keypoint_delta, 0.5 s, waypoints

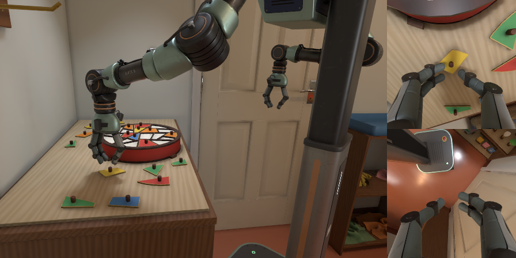R 388 222 1172, 0 100 0, -73 0 69, 25, tips 0 -22 146, 12 21 146, -12 21 146. L -250 320 719, 0 100 0, 94 0 -34, 24, tips 0 21 145, 12 -20 147, -12 -20 146. Base. Camera 382, 1 29 96, 100 -3 0

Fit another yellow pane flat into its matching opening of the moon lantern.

R500500500497500503504500497t500500500i500500501m500500501 L501515501493501503508501497t500496500i500505500m500504500 B500500500
